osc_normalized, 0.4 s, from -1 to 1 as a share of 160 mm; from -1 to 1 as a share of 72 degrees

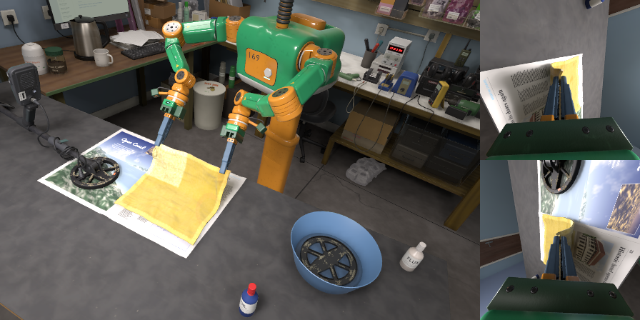R 451 -115 118, 65 24 -73, -69 -22 -69, 2. L 374 110 113, 62 31 -72, 69 22 69, 2. Camera 898 605 721, -61 -50 -61, -70 71 11

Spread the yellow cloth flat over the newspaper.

[-0.235, -0.076, -0.335, -0.010, 0.017, -0.001, 1.00, -0.239, -0.084, -0.330, -0.008, 0.028, 0.003, 1.00]
